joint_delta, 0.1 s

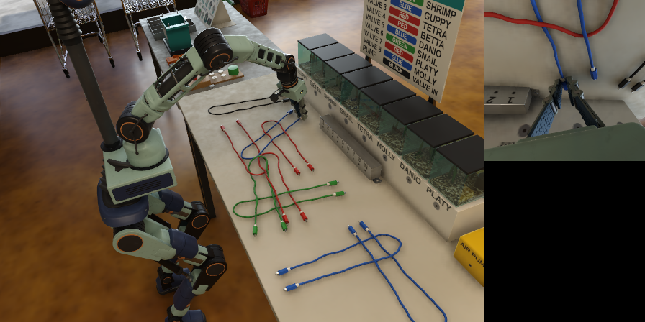R joints 23 48 43 91 -43 37 12, 662 87 31, 31 13 -94, -40 92 -1, 13. Torso joints 270. Base. Camera 72 -1158 929, 19 75 -63, 94 -33 -10

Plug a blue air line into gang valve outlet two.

R511480519492521528483487 B500500500
